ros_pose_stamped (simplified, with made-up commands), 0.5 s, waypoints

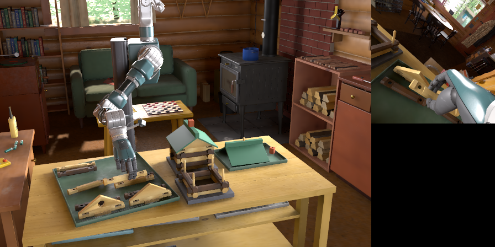R -58 -748 104, 1 0 -100, 29 -96 1, 17, tips 15 30 124, 24 62 125, 7 62 126, -10 41 57, -22 42 51. Base. Camera 9 -2161 810, 10 94 -34, 99 -11 -2
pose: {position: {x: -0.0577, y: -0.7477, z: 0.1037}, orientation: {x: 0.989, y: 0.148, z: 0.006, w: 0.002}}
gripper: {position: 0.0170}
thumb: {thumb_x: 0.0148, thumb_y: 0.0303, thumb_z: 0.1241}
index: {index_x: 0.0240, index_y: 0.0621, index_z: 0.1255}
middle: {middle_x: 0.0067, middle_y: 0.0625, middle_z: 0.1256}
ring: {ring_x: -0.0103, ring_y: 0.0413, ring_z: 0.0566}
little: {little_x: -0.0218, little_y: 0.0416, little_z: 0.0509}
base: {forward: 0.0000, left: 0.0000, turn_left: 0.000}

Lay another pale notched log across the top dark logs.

pose: {position: {x: 0.0615, y: -0.7612, z: 0.1237}, orientation: {x: 0.992, y: 0.124, z: 0.006, w: 0.002}}
gripper: {position: 0.0024}
thumb: {thumb_x: 0.0168, thumb_y: 0.0452, thumb_z: 0.1193}
index: {index_x: 0.0226, index_y: 0.0543, index_z: 0.1225}
middle: {middle_x: 0.0061, middle_y: 0.0544, middle_z: 0.1225}
ring: {ring_x: -0.0101, ring_y: 0.0432, ring_z: 0.0557}
little: {little_x: -0.0212, little_y: 0.0409, little_z: 0.0512}
base: {forward: 0.0003, left: 0.0002, turn_left: -0.001}
